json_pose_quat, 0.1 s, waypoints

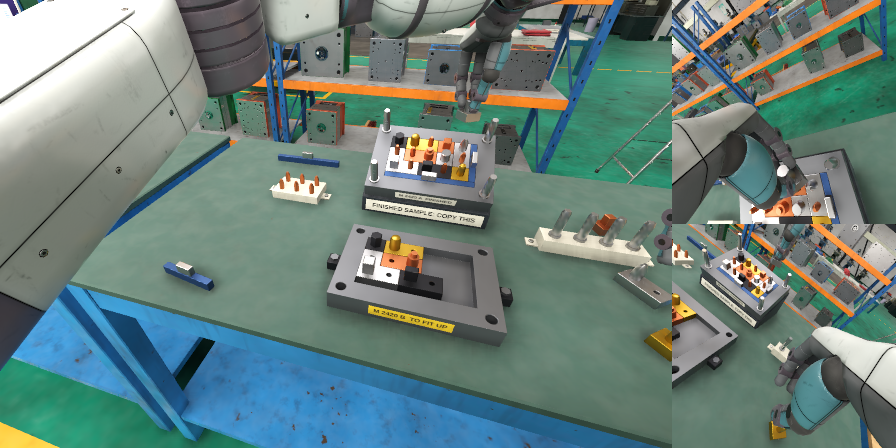R 613 -302 175, 1 0 -100, 98 18 0, 27, tips 21 34 154, 34 81 155, 9 82 155. L 968 -54 243, 0 -1 -100, -93 -36 0, 9, tips 21 -40 153, 34 -70 154, 9 -70 154. Base. Camera 255 25 425, 76 23 -61, 29 -96 0
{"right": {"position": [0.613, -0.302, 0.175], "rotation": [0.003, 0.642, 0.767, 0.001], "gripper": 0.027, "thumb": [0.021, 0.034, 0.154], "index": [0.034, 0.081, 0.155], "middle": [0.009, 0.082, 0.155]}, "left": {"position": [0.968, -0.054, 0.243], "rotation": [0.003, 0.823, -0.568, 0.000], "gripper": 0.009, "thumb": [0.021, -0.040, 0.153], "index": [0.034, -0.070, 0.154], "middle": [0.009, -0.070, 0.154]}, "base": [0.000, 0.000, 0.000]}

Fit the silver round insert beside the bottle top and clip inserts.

{"right": {"position": [0.618, -0.302, 0.172], "rotation": [0.000, 0.642, 0.767, -0.001], "index": [0.034, 0.082, 0.155]}, "left": {"position": [0.972, -0.054, 0.239], "rotation": [0.005, 0.821, -0.572, -0.002], "gripper": 0.000, "thumb": [0.023, -0.055, 0.149], "index": [0.032, -0.063, 0.152], "middle": [0.008, -0.063, 0.151]}, "base": [0.001, 0.000, 0.000]}
